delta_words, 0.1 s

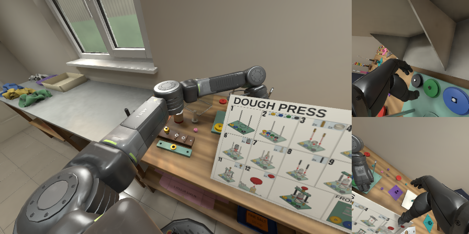R 468 132 199, 0 100 0, 41 0 91, 96, tips 15 -12 123, 21 106 124, 4 106 125, -13 107 122, -28 104 102. L 317 402 323, 18 98 6, -43 2 90, 57, tips 15 -11 125, 23 -83 126, 7 -82 125, -10 -40 63, -22 -40 57. Base. Head 40 36. Camera 464, -6 67 74, 100 10 0

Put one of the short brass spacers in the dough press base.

R right 0 tipaway 0 L left 22 up 40 away 19 tipaway 0 close 1t500500500i500500500m500500500r500500502l500500501 B500500500 E500500
